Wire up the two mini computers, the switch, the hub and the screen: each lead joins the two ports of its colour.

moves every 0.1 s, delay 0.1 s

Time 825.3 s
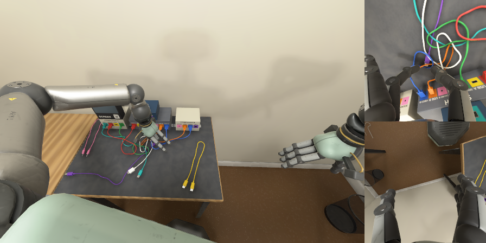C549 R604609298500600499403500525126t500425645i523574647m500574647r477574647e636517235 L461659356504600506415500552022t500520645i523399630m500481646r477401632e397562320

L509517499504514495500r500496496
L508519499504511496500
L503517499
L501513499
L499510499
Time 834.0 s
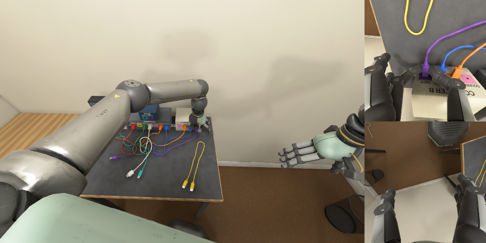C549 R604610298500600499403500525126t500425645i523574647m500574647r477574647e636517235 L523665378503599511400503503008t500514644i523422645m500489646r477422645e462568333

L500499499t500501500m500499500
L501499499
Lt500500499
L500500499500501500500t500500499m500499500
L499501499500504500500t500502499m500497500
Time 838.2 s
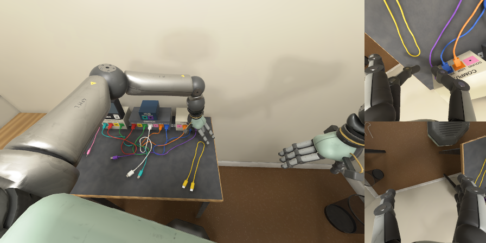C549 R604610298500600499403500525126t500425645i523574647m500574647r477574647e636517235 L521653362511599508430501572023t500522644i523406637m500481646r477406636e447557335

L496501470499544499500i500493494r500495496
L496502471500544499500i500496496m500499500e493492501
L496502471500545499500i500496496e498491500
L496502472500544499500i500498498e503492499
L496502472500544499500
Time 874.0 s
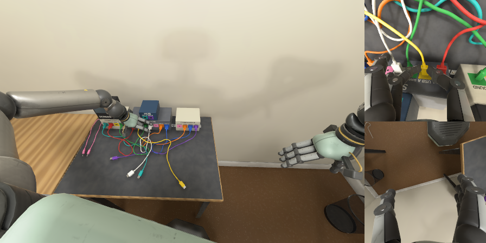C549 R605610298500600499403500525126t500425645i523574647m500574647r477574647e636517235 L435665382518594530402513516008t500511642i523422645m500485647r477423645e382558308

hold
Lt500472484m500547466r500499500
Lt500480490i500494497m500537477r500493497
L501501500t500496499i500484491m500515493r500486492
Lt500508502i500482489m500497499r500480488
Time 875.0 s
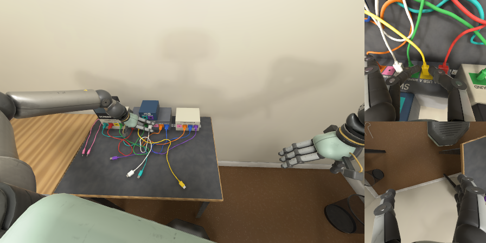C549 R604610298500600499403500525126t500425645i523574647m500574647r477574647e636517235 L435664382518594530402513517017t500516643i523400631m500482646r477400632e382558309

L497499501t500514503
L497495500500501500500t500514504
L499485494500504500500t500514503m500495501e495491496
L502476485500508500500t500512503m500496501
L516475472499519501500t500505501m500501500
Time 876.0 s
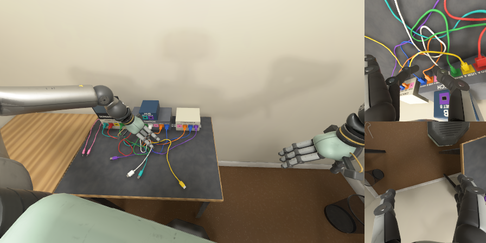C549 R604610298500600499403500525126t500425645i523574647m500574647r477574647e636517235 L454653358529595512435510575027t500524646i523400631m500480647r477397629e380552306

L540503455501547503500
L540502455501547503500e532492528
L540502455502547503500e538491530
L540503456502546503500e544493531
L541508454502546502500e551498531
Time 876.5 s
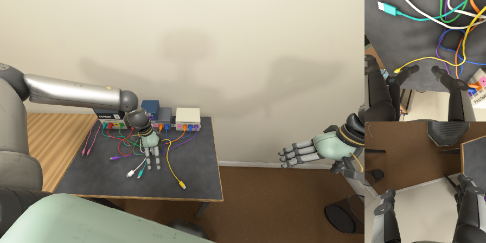C549 R604609298500600499403500525126t500425645i523574647m500574647r477574647e636517235 L476655333523597490518506598025t500523645i523400631m500480647r477397629e394548318

L541512455503543501500e558500529
L540519454503540501500
L537522457502534500500
L529525466501523500500
L519525477501512500500
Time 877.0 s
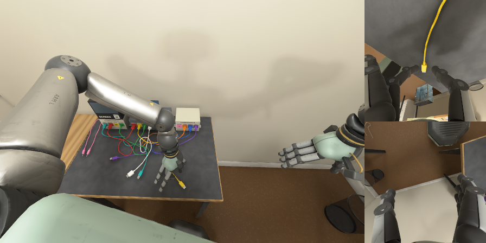C549 R604610298500600499403500525126t500425645i523574647m500574647r477574647e636517235 L496664309510598481579503561025t500523645i523400631m500480647r477397629e425551333

L509516487
L501504496500501499500
hold
hold
hold
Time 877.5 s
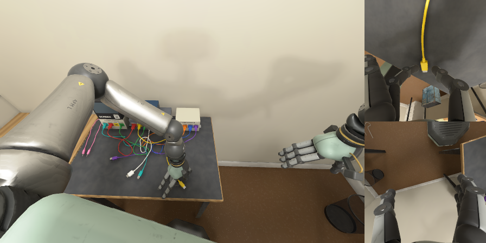C549 R604610298500600499403500525126t500425645i523574647m500574647r477574647e636517235 L500670304509598481583502555025t500523645i523400631m500480647r477397629e435556335

hold
L499499500
L498499501
hold
L499500500
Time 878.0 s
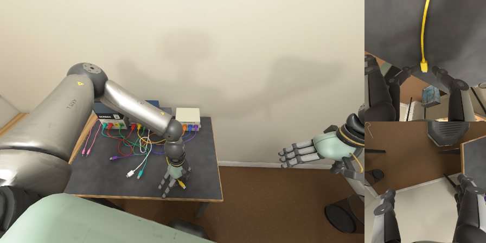C549 R604610298500600499403500525126t500425645i523574647m500574647r477574647e636517235 L500670305510598481583502555025t500523645i523400631m500480647r477397629e434556335

hold
hold
L498502498500501500500
L496505497500502500500
L497508498500502500500
L498508499
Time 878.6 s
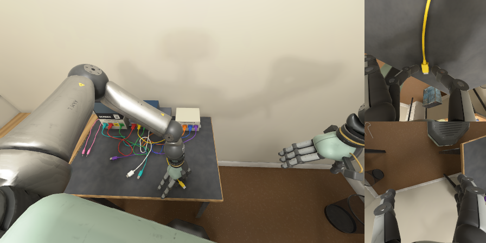C549 R604610298500600499403500525126t500425645i523574647m500574647r477574647e636517235 L499672304509598481584503554025t500523645i523400631m500480647r477397629e434557335

L499505499
hold
hold
L498504499t500498500i500498498m500502500
L498506499t500495500m500505500
L496506499500500501500m500505500
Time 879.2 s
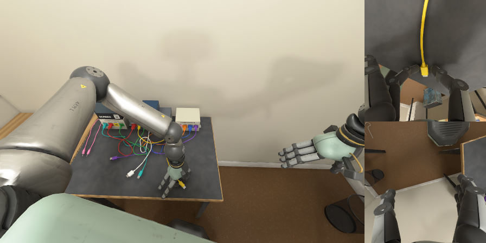C549 R604610298500600499403500525126t500425645i523574647m500574647r477574647e636517235 L500673305510598481585502553022t500520644i523400632m500481647r477397629e434559335

L495506499t500496501i500497497m500505500e500509499
Lt500496500m500505500e497511499
L494506499t500496500m500505500
L493504499t500495500m500503500
L493500499t500498500m500503499
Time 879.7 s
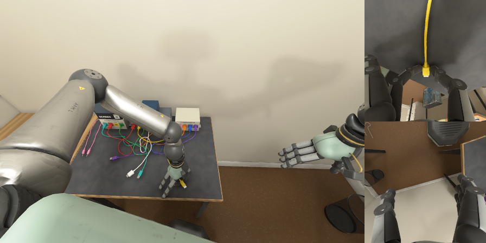C549 R604610298500600499403500525126t500425645i523574647m500574647r477574647e636517235 L500673305510598482585501553014t500518645i523401632m500487647r477397629e433561335

L492489499499502502500t500494498i500498498m500509496r500502501
L489477501499507501500t500490496i500502501m500516493r500505504
L476480506499518500500t500492497i500505504m500512495r500506505
L460490509499530500500t500496498i500505504m500506497r500506505
L454497511498537500500t500495498i500503502m500507497r500506505e477491495
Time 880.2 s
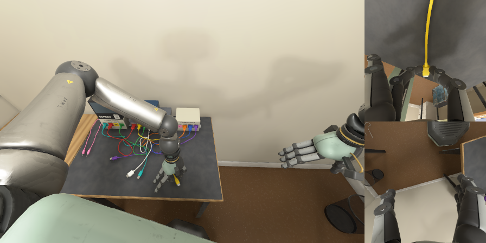C549 R604610298500600499403500525126t500425645i523574647m500574647r477574647e636517235 L491666307505598479593503535011t500517645i523407637m500488646r477402633e428555334

L454500512497539500500t500494497i500502501m500509496r500507505e478500494
L454502511497539500500t500492497i500502501m500511496r500507505e477504494
L454501510498538501500t500491497m500513495r500507504e479502495
L459500509499530501500t500490496i500498499m500514494r500506504e482500494
Re500500502 L468500507499520501500t500489496m500516493r500505503e481504493
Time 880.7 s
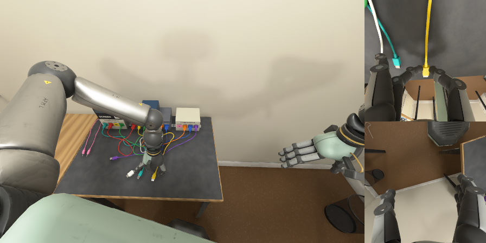C549 R604610298500600499403500525126t500425645i523574647m500574647r477574647e636517235 L466667313489597477594502466011t500517645i523414642m500488646r477412640e415553330

L481500504500510500500r500505503e487506496
L494500501500503500500r500502501
Lt500492497m500511496r500502501
Lt500495498m500506498
L500499499i500499499
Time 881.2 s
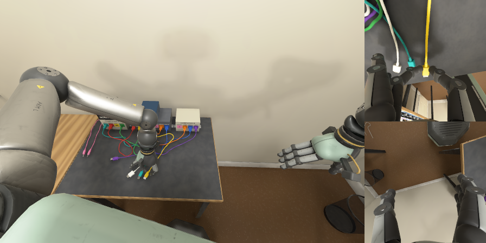C549 R604611298500600499403500525126t500425645i523574647m500574647r477574647e636518235 L459668315486597478588502453011t500516645i523411640m500488646r477417643e410556328

Li500498499r500500499
Lr500499499
L499500498r500500499
hold
hold
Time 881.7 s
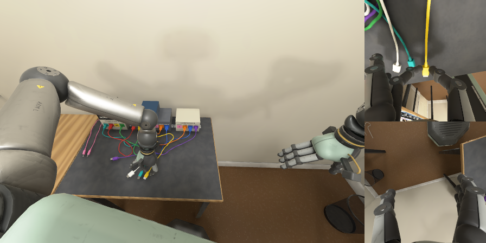C549 R604611298500600499403500525126t500425645i523574647m500574647r477574647e636518235 L459668315486597478589503454012t500517645i523410639m500487646r477418643e410556328

hold
Re498504500 L490500502500498500500t500496499i500499499m500506498r500499500
L481500504500497500500t500497499i500498499m500505498r500497499
L477500504499496500500r500496498
L478501504499496501500m500504499r500496498
L486505502i500498499r500496497
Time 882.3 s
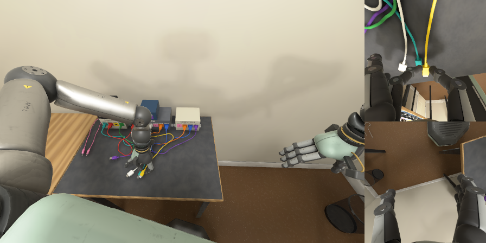C549 R604609298500600499403500525126t500425645i523574647m500574647r477574647e636517234 L453666316487596477590502457012t500517645i523408638m500487646r477415642e403554325

L496506501i500498498r500496498
L501505500500501500500t500497499i500497498r500497498
L501504499500502500500
L500503499500504500500
L499502499500507500500
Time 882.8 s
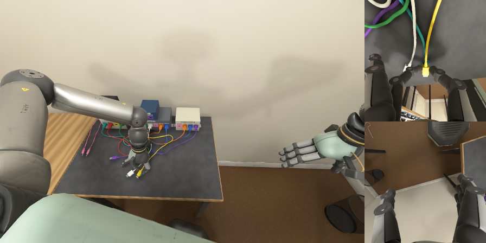C549 R604609298500600499403500525126t500425645i523574647m500574647r477574647e636517235 L450669317486596476591503458013t500517645i523407637m500487647r477410639e402556324

L499502499500508500500
L500502499500508500500
L500502499500505500500m500506498
Lt500496499i500500499m500507498r500501501
Li500501500m500508497r500503502
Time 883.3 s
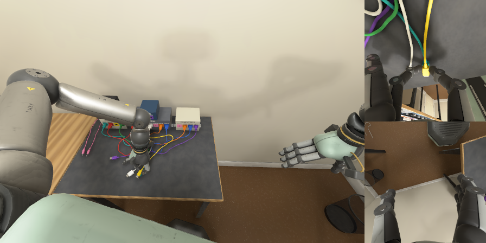C549 R604609298500600499403500525126t500425645i523574647m500574647r477574647e636517235 L450670317483596478585503447012t500517645i523405636m500487647r477410638e404556325

Li500501501m500509497r500505503
Lt500494498m500511496
L499500499t500488495m500520491
L499498499t500482492i500500499m500527486r500503502
L499495499i500502501r500505502
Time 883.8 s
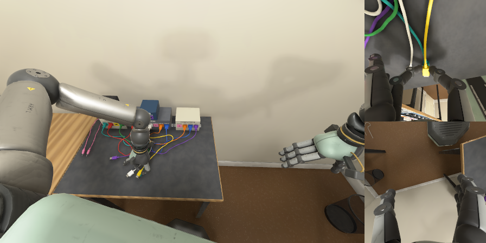C549 R604609298500600499403500525126t500425645i523574647m500574647r477574647e636517235 L450670317483596478585503447011t500516644i523408638m500488647r477415641e404556325

L500490499t500487495i500503502m500520491r500506503
L500479501500494500500t500492497m500513495r500506503
L500469505500486500500
L498468518500473499500e482483488
L494471529500461500500t500492497
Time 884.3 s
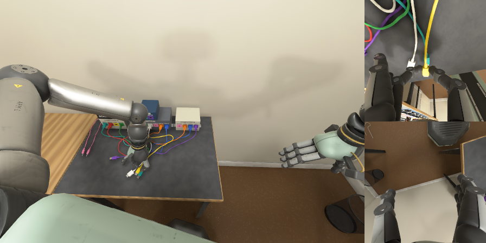C549 R604609298500600499403500525126t500425645i523574647m500574647r477574647e636517235 L450661319485596477590503456011t500516644i523413642m500487647r477422645e400551323

L492478535500455500500t500490497m500516493
L491484535500454500500t500488495m500519491
L488487532500455499500t500486494m500522489
L484490528500456499500t500485493m500524487
L478494523500454500500t500483493m500527486e478503479
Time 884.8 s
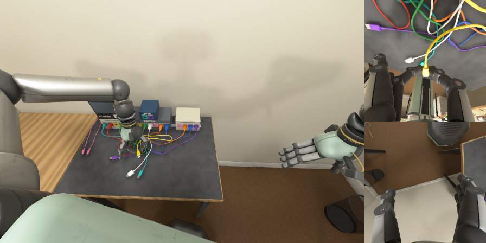C549 R604609298500600499403500525126t500425645i523574647m500574647r477574647e636517234 L446650336507596473594503535011t500516644i523413642m500488647r477422645e388549314

L475497518500455500500t500482492m500528485
L473499516500455500500
L471500515500455500500
L472499515501455500500
L473499514501456499500
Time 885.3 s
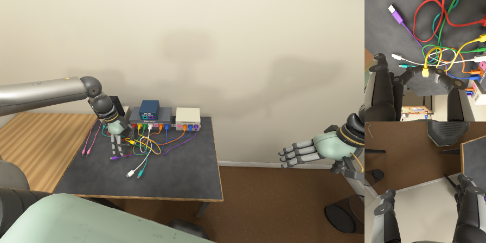C549 R604609298500600499403500525126t500425645i523574647m500574647r477574647e636517235 L433649348525596488533503594010t500515644i523413642m500488646r477422645e375553299

L472500514500455499500
L472500514500454500500
L471503513500454500500
L469505513500454500500
L468506513500456500500
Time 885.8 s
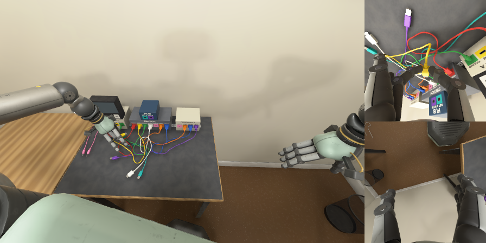C549 R605609298500600499403500525126t500425645i523574647m500574647r477574647e636517235 L417650357526596512449503586010t500515644i523413641m500488646r477422645e367556285

L468507515501456500500
L471511522501455500500
L475513531500457500500e510499523
L486518531500473500500e514499531
L496521525501490500500
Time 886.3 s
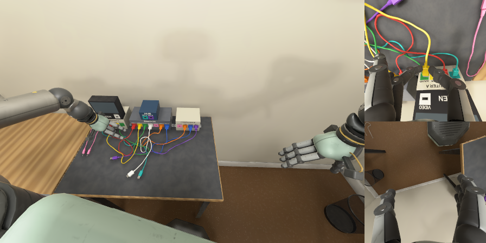C549 R605610298500600499403500525126t500425645i523574647m500574647r477574647e637517235 L400656369509596527402503520010t500515644i523413641m500488646r477423645e367557287

L500517513
L500511503
L500504499t500485494i500498499m500524488
Lt500491496i500499499m500516493r500501500
L501499499t500493498m500513495
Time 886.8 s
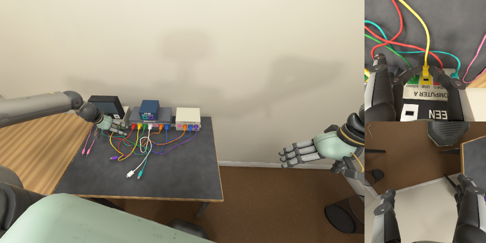C549 R604609298500600499403500525126t500425645i523574647m500574647r477574647e637517235 L399664376506596528401503511010t500516644i523413641m500488646r477423645e372558294

Lt500493497i500499499
Lt500492497i500502501r500499500
Li500504502
L501498499
Li500504502
L502498499
